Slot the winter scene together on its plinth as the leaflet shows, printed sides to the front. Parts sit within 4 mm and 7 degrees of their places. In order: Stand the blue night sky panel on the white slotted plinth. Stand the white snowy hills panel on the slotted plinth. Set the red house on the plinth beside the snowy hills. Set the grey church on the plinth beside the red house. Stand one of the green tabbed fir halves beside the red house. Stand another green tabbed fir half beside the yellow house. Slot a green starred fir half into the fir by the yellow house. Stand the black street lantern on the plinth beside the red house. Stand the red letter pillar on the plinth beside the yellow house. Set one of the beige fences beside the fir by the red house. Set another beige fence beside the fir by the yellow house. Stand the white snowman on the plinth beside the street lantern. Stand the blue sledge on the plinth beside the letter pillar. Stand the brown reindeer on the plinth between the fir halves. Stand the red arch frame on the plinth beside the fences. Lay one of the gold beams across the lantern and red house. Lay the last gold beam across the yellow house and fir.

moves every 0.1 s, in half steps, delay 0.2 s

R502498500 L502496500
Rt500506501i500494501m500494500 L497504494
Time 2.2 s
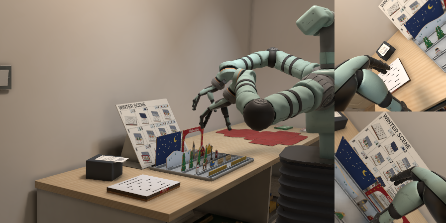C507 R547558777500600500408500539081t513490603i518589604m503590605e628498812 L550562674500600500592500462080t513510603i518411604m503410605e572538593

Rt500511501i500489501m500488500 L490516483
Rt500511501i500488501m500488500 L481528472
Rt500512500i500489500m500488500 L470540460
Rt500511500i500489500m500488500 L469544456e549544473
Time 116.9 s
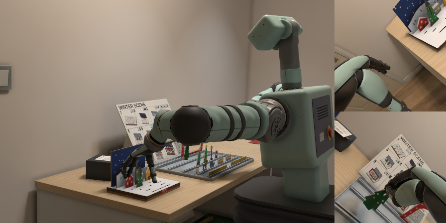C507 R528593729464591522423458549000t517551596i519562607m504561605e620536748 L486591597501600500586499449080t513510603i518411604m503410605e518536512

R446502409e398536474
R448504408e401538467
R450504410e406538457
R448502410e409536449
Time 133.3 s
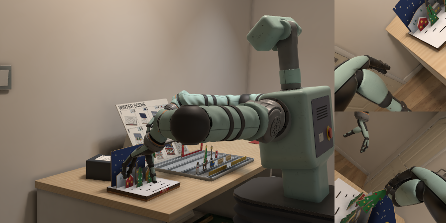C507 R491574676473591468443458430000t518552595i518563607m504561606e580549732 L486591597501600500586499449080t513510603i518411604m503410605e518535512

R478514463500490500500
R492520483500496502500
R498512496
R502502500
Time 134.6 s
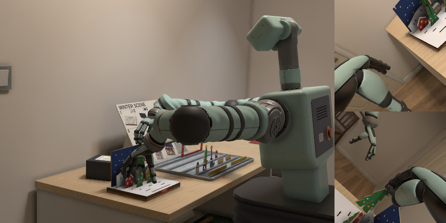C507 R484577665477591464452458423000t518552595i518563607m504561606e572553723 L486591597501600500586499449080t513510603i518411604m503410605e518535512

R502500500504498502500
R502504502510496503500
R502504502510496503500e494488497
R502502502506498503500
R504508502
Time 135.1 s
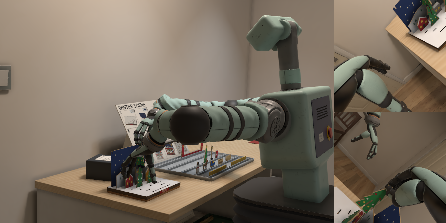C507 R484578665477592468454460420000t518552595i518563607m504561606e571551723 L486591597501600500586499449080t513510603i518411604m503410605e518535512

R504514500502500500500
R504522500
R504528500
R502528500
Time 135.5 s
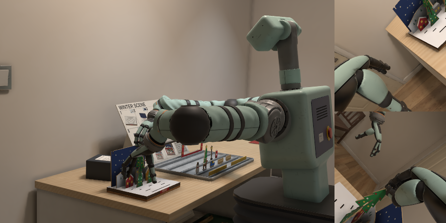C507 R484581666476592470455462419000t518552595i518563607m504561606e571553723 L486591597501600500586499449080t513510603i518411604m503410605e518535512

R502522500
R504516500
R504510500
R502510500
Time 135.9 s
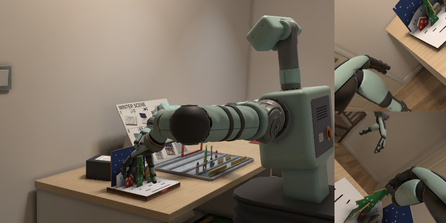C507 R484588666476592470455462419000t518552595i518563607m504561606e572556722 L486591597501600500586499449080t513510603i518411604m503410605e518535512

R502510500
R504504500
hold
hold
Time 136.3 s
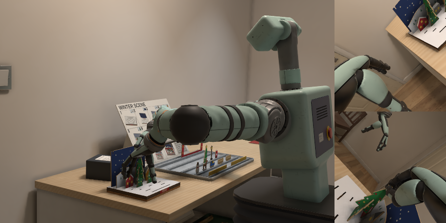C507 R483590666476592470455462419000t518552595i518563607m504561606e572558721 L486591597501600500586499449080t513510603i518411604m503410605e518535512

hold
R504506500500500502500
R504516500
R502520500
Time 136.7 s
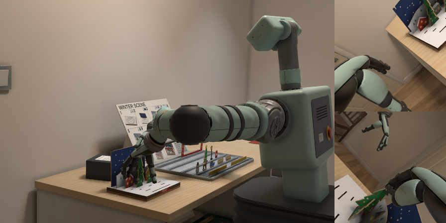C507 R484591666476592470455462419000t518552595i518563607m504561606e572559721 L486591597501600500586499449080t513510603i518411604m503410605e518535512

R502520500
R504518500
R504512500
R502508500
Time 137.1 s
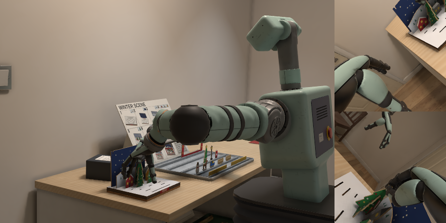C507 R484596666476592470455462419000t518552595i518563607m504561606e572562720 L486591597501600500586499449080t513510603i518411604m503410605e518535512

R502504500
R504500500
hold
hold
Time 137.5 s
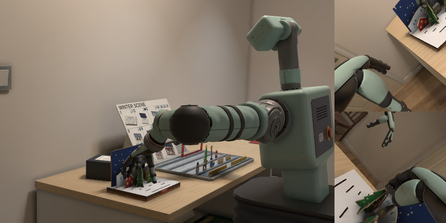C507 R483598666475592470455462419000t518552595i518563607m504561606e572563720 L486591597501600500586499449080t513510603i518411604m503410605e518535512

Ri499501500
Rt499495503i499502500m500502500
hold
hold
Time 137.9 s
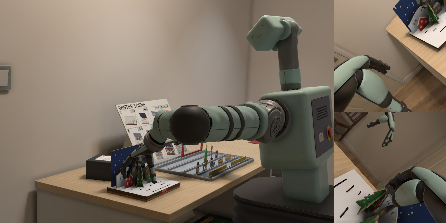C507 R484598666475592470455462419000t518552595i518564607m504561606e572563720 L486591597501600500586499449080t513510603i518411604m503410605e518535512

Rt500497502i500502500m500502500
hold
hold
Rt500499501i501502500m500501500
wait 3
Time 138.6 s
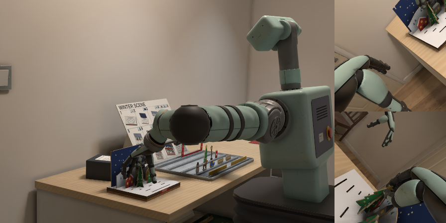C507 R484598666475592470455462419008t517545599i518568607m504565606e572563720 L486591597501600500586499449080t513510603i518411604m503410605e518535512

R502478500
R504458502
R509448509500502500500e502466516
R516448518500504500500
R530462538500510500500
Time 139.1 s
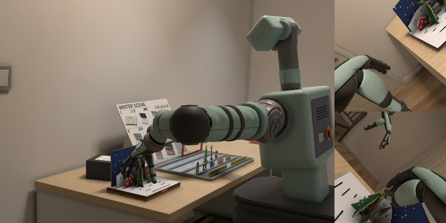C507 R484591667475592470455462420009t517545600i518568607m504565606e573558722 L486591597501600500586499449080t513510603i518411604m503410605e518535512

R544478559498516500500
R554492573498522502500
R559500579498528502500
R559502581498530500500e583482552
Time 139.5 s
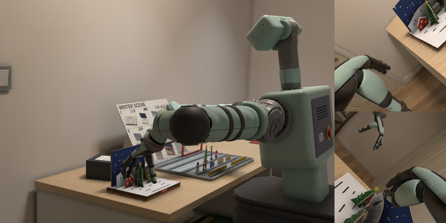C507 R492586678471592473445461426009t517545600i518568607m504565606e584555733 L486591597501600500586499449080t513510603i518411604m503410605e518535512

R557502579498532500500e583472546
R556502573498534500500
R555502569498534500500
R551504566498534500500
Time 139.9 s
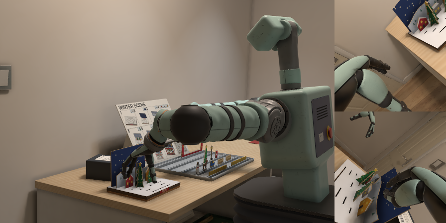C507 R504587696465591480429460442009t517545600i518568607m504565606e604549744 L486591597501600500586499449080t513510603i518411604m503410605e518535512

R549504564498534500500
R548500560498534500500
R548500560498534502500
R546500560498536502500
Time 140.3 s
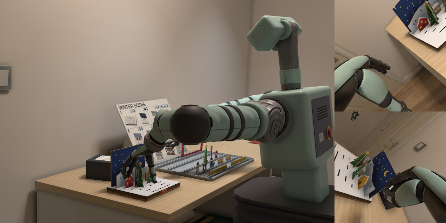C507 R515588711460591488416459464009t517545600i518568607m504565606e619542748 L486591597501600500586499449080t513510603i518411604m503410605e518535512

R546502558498536500500
R546502560498536500500
R544502559498534502500
R543502561500534502500
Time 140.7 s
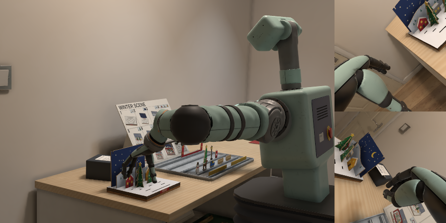C507 R525589725458591498410458488009t517545600i518568607m504565606e634546747 L486590597501600500586499449080t513510603i518411604m503410605e518535512

R545502562500536500500
R545502565498536500500
R545502567498536500500
R548504570498536500500
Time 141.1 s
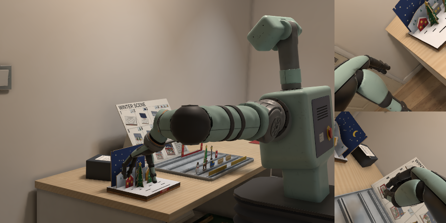C507 R534590739458590508410457513009t517545600i518568607m504565606e645547745 L486590597501600500586499449080t513510603i518411604m503410605e518535512

R550504574500534502500
R551504578500532500500
R551504578498530500500
R546504570500526500500
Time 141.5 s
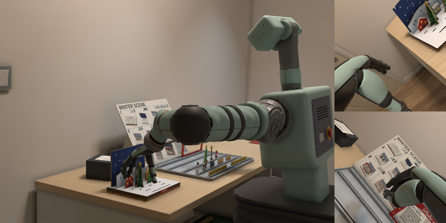C507 R545591756461590517417457536009t517545600i518568607m504565606e654544743 L486590597501600500586499449080t513510603i518411604m503410605e518535512

R540508559500520500500
R526514541500512500500
R515516524500506500500e504506498
R507510509
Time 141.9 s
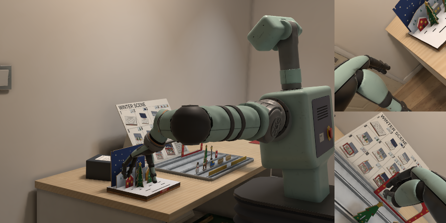C507 R553593769464591522423457548009t517545600i518568607m504565606e658543741 L486590597501600500586499449080t513510603i518411604m503410605e518535512

hold
hold
hold
hold
hold
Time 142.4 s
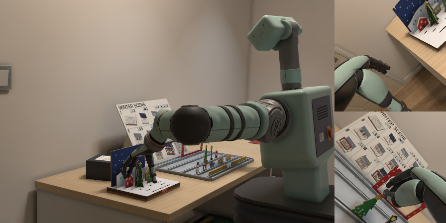C507 R554595770464591522424458549009t517545600i518568607m504565606e658543741 L486590597501600500586499449080t513510603i518411604m503410605e518536512

R500498496
hold
hold
R502496498
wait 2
R504500496
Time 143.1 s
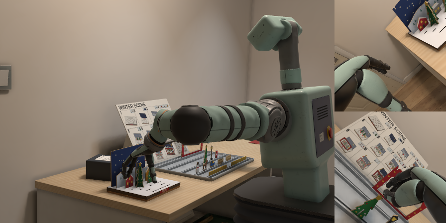C507 R554595770464591522424458549009t517545600i518568607m504565606e658543741 L486590597501600500586499449080t513510603i518411604m503410605e518536512

R506502497
R504504498
R502506498
R502512498
R502518498
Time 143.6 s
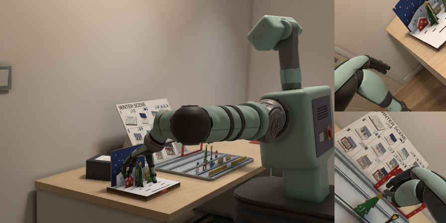C507 R554596770464591522424458549009t517545600i518568607m504565606e659545741 L486590597501600500586499449080t513510603i518411604m503410605e518536512

R500522498
R502520498
R502510498
hold
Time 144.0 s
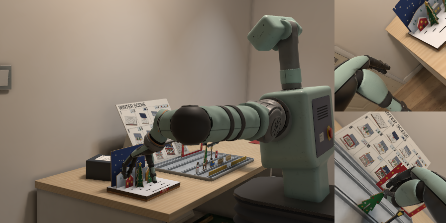C507 R554601770464591522424458549009t517545600i518568607m504565606e659550740 L486590597501600500586499449080t513510603i518411604m503410605e518536512

hold
Rt501505497i500499500m500497500
Ri500496500
Rt501505497
Rt500504498i500497500m500498500
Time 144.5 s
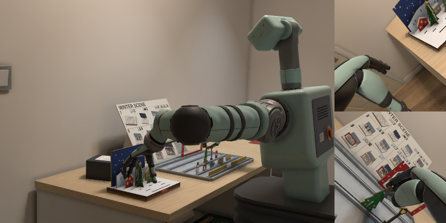C507 R554602770464591522424458549006t518548598i518568607m504564606e659550740 L486590597501600500586499449080t513510603i518411604m503410605e518536512

Rt500503498i500498500
hold
hold
hold
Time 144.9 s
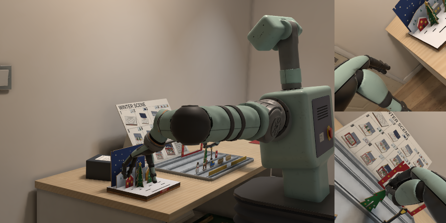C507 R554602770464591522424458549000t518552595i518564607m504561606e659550740 L486590597501600500586499449080t513510603i518411604m503410605e518536512

hold
R502476498t500499500i499500500
R500454498i499501499
R494442495
R485438486500496500500i500499500
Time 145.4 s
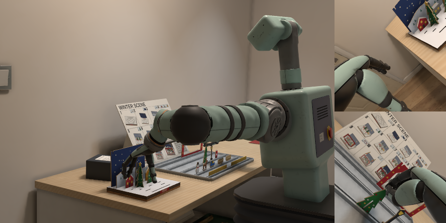C507 R554597770464591522424458549000t518552595i517564607m504561606e659546741 L486590597501600500586499449080t513510603i518411604m503410605e518536512

R465450470502488500500t500501500i501497500
R445466455500480500500
R434476446500472500500
R430482440500468500500
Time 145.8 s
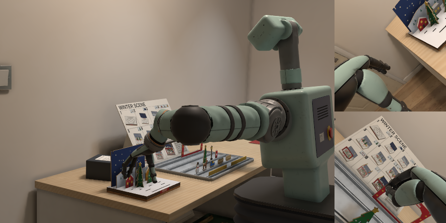C507 R547587764462591520420458542000t518552595i518562606m504561606e654541743 L486590597501600500586499449080t513510603i518411604m503410605e518536512

R433486438500464500500
R439486439500462502500
R446486442498462502500
R450486444498464500500
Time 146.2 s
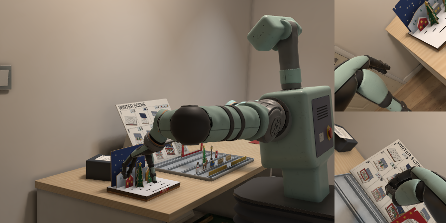C507 R533585752459591511412458523000t518553595i518561606m504561606e646544745 L486591597501600500586499449080t513510603i518411604m503410605e518536512

R452486444500464500500
R456488445500462502500
R458488445498462502500
R460488447500464500500
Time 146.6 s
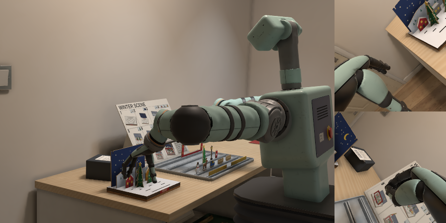C507 R520583738458591497410458494000t518553595i518561606m504561606e632541748 L486591597501600500586499449080t513510603i518411604m503410605e518535512

R460488445500464500500
R462488441500462500500
R465486440500462502500
R465486438498464502500
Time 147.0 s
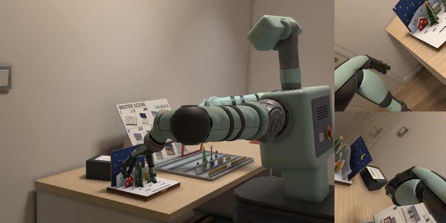C507 R511581725461591486414458469000t518553595i518561606m504561606e620544747 L486591597501600500586499449080t513510603i518411604m503410605e518535512

R465488434498464500500
R465488432500464500500
R466488428500464500500
R467486422500464500500e425510471
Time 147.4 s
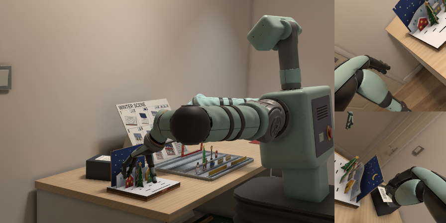C507 R503578711466591475426458447000t518553595i518561606m504561606e606551744 L486590597501600500586499449080t513510603i518411604m503410605e518535512

R468486414500466500500e423504467
R468486410500468502500e424504463
R475490415500472502500
R482494428500480500500
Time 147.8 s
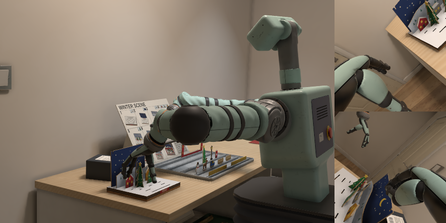C507 R496576692474590466443457429000t518553595i518561606m504561606e590553737 L486591597501600500586499449080t513510603i518411604m503410605e518535512

R490502449500488500500
R495508469500494500500
R501506488
hold
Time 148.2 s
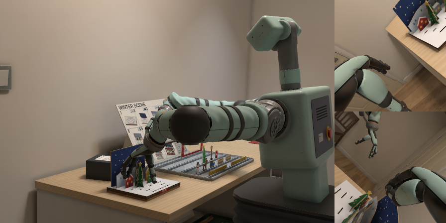C507 R492577680478591464451458424000t518553595i518561606m504561606e582554732 L486591597501600500586499449080t513510603i518411604m503410605e518535512

R504498500500500502500
hold
hold
hold
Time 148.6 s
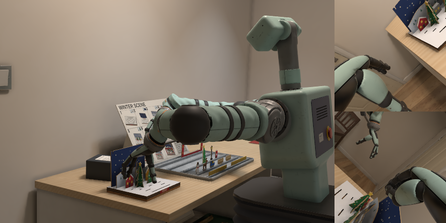C507 R492578679478590464452457423000t518553595i518561606m504561606e582554731 L486591597501600500586499449080t513510603i518411604m503410605e518535512

hold
R504496502
R504496504
hold
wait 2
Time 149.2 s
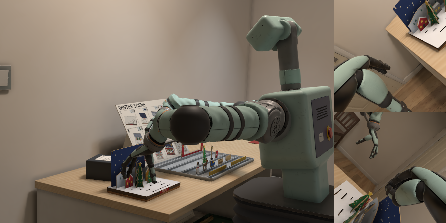C507 R492577680478590464452457423000t518553595i518561606m504561606e582555732 L486591597501600500586499449080t513510603i518411604m503410605e518535512

Rt499495503i499502500m500502500
hold
Rt499495503
Rt499496502i500502499m500502499
Ri500502500
Rt500498501m500502500
Ri500500499
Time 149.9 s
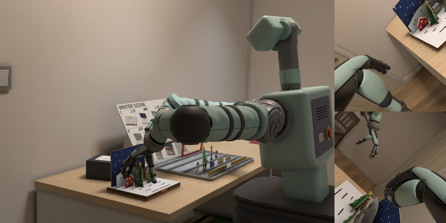C507 R492577680478590464452457423006t517546599i517565606m504564605e582555732 L486591597501600500586499449080t513510603i518411604m503410605e518535512

Ri500500499
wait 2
R514500516500504500500
R528502535500510500500
R544504557500518500500
R554506571500526500500e580496543
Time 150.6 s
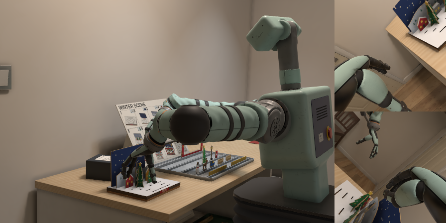C507 R494578682477591464450458425007t517545599i517565605m503565606e586555734 L486591597501600500586499449080t513510603i518411604m503410605e518535512

R558508575500530500500e588490542
R558510573500532502500e591488534
R555510569500534502500
R549508564500534500500
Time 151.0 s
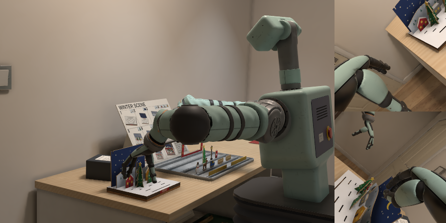C507 R505580697470590470436457436007t517545599i517565605m503565606e605553744 L486591597501600500586499449080t513510603i518411604m503410605e518535512

R548508560500534500500
R546508558500534500500
R544508555500536500500
R542506553500536500500
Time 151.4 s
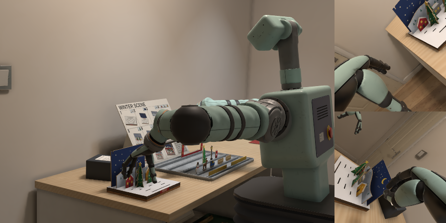C507 R516582712462590479422457456007t517545599i517565605m504565606e623547747 L486591597501600500586499449080t513510603i518411604m503410605e518535512

R542504551500534502500
R541506551500534502500
R541506549500534500500
R541506551500534500500
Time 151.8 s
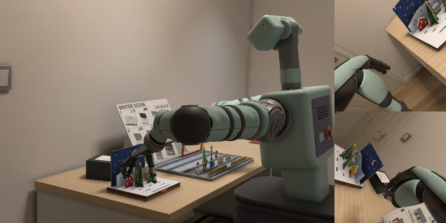C507 R525584725457590490413456479007t517545599i517565605m504565606e635539747 L486591597501600500586499449080t513510603i518411604m503410605e518535512

R540506555500536502500
R540506555500536502500
R540506555502536502500
R542508559502536500500
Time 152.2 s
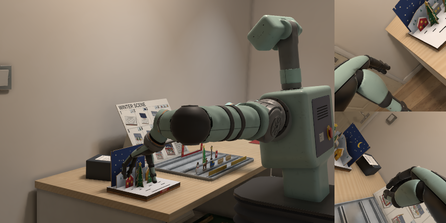C507 R533586737455589501411455502007t517545599i517565605m504565606e646543745 L486590597501600500586499449080t513510603i518411604m503410605e518535512

R543510563500536500500
R543510565500536502500
R546508570502536502500
R550510574502534500500e527504489
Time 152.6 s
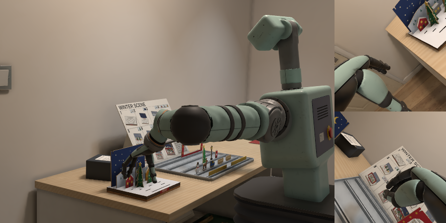C507 R542588750457589513415455526007t517545599i517565605m504565606e655547742 L486590597501600500586499449080t513510603i518411604m503410605e518536512

R547514568500528500500
R538516557500522500500
R526520539500514500500
R514522520502508500500
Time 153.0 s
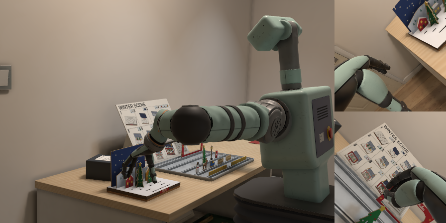C507 R552591766460589522423454544007t517545599i517565605m504565606e661548740 L486590597501600500586499449080t513510603i518411604m503410605e518535512

R505510507
R504502502
hold
hold
